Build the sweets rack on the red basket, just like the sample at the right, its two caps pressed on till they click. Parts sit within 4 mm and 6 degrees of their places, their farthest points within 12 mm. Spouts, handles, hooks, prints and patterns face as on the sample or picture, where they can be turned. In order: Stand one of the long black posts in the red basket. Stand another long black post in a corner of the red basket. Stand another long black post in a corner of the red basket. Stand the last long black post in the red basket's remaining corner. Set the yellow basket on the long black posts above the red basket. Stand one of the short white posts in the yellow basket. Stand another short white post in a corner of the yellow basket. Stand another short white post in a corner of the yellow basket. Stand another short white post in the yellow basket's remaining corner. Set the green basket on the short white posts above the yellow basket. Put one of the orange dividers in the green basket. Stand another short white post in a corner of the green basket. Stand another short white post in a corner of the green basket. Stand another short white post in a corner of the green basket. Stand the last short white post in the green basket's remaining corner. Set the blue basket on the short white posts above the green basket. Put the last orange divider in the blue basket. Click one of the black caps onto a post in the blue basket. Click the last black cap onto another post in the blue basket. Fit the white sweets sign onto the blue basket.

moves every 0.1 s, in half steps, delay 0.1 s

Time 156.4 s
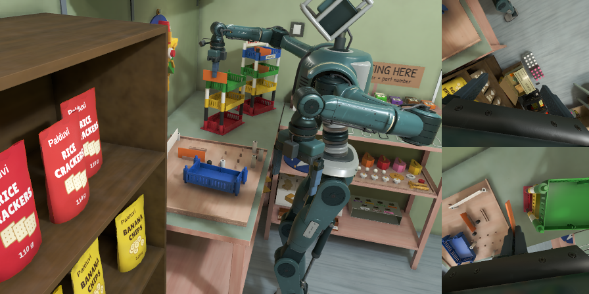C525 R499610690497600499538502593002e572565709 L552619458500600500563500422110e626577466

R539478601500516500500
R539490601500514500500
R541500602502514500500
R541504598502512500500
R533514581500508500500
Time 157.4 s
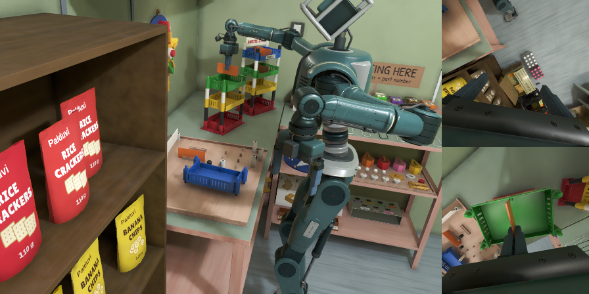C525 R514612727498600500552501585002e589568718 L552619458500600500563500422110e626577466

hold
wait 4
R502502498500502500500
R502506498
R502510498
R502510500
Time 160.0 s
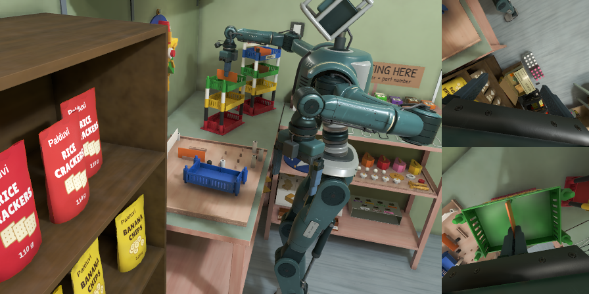C525 R514620727498600500553501585002e590571719 L552619458500600500563500422110e626577466

R500512500
R500512500
R500512500
R500512500
R500512500
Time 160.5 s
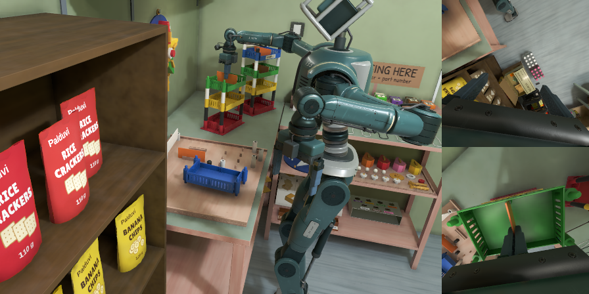C525 R514623727497600500553501585002e590572719 L552619458500600500563500422110e626577466

R500512500
R500512500
R500510500
hold
hold
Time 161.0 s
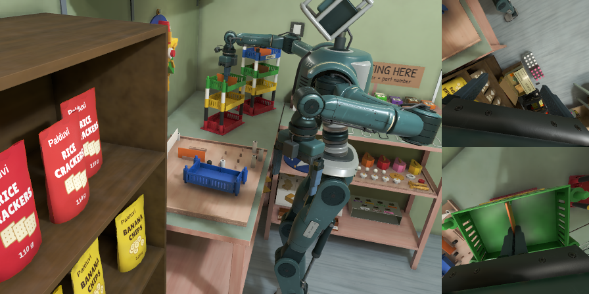C525 R514626727498600500553501585002e590572719 L552619458500600500563500422110e626577466

R500500500
R500500500500500500518
hold
hold
hold
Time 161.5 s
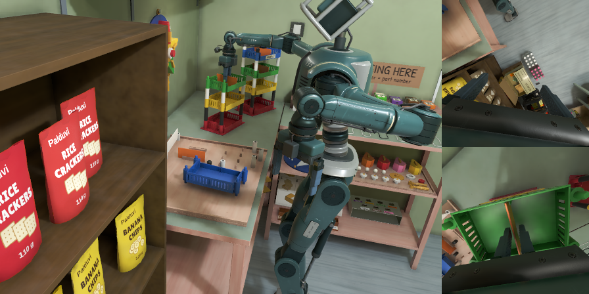C525 R514626727498600500553501585020e590572719 L552619458500600500563500422110e626577466

R500496500
R500478500
R501456496e500478498
R507440470
R516440442500500502500
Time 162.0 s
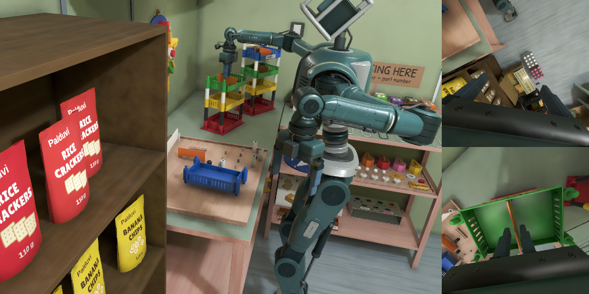C525 R515618725498600500553501585020e591569719 L552619458500600499563500422110e626577466

R521460415
R524484400502500502500
R529504391502500502500
R531512391500500502514
R529522393500500502500
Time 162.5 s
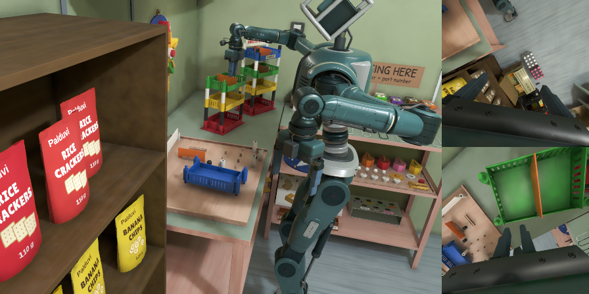C525 R521614699495600502553501585025e595568720 L552619458500600500563500422110e626577466

R527532393
R525542396500500502500e483498495
R524548400501500504500
R524550402
R525554404502500502500
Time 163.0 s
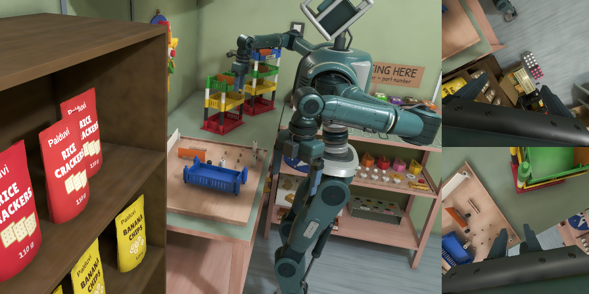C525 R528624672493600503553501585034e589569718 L552619458500600499563500422110e626577466

R525556404502500502500
R523558406501500504500
R523558406501500504500
R525558406e425514457
R525558404500500502500
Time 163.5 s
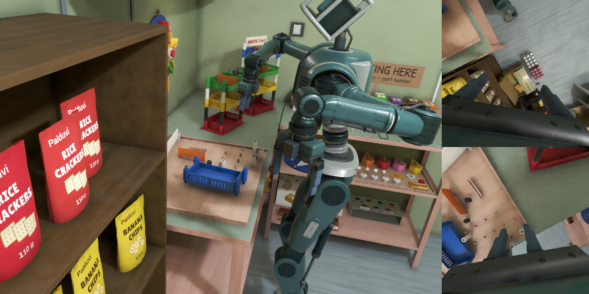C525 R534640647490599506553500585034e572573710 L552619458500600499563500422110e626577466

R523558406501500504500
R525558406
R525556406
R523558406500500502500e431542413
R524560408503500504500
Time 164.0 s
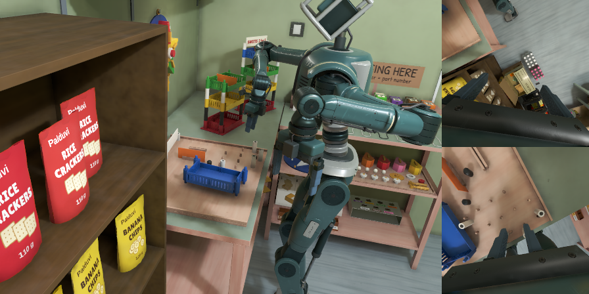C525 R541655622489599506553501585034e552582691 L552619458500600499563500422110e626577466

R520554421
R515544440500500502500
R509534460
R506528477
R502516489
